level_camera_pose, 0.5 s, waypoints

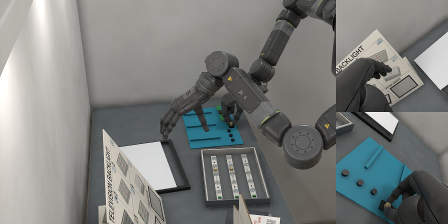R 186 1001 1837, -6 100 0, -99 -6 -9, 0, tips 15 37 124, 16 59 125, 6 44 64, -10 41 57, -22 41 52. L 11 773 1382, 0 100 0, 100 0 9, 96, tips 15 12 123, 21 -106 124, 4 -106 125, -13 -107 122, -28 -104 102. Base. Camera 1827, -2 46 89, 100 5 0
R547750709494600500401494491000t500500500i500500500m500500500r500500500l500500500 L503693595500600500600500509096t500500500i500500500m500500500r500500500l500500500 B500500500

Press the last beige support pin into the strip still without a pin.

R546747708494600500401494491000t501509497i501492497r499501499
